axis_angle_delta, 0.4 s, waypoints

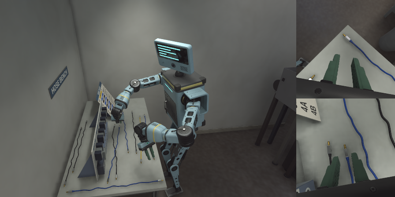R 526 -140 83, -10 -49 -87, -98 21 0, 25. L 375 402 151, -22 46 -86, 92 40 -2, 25. Base. Camera 635 1224 1085, -24 -84 -49, -96 27 1

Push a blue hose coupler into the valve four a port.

right position: -0.1 -1.7 -6.6; rotation: 0.29 -0.93 0.24 0.2
left position: 0.0 0.0 0.0
base: 0.0 0.0 0.0
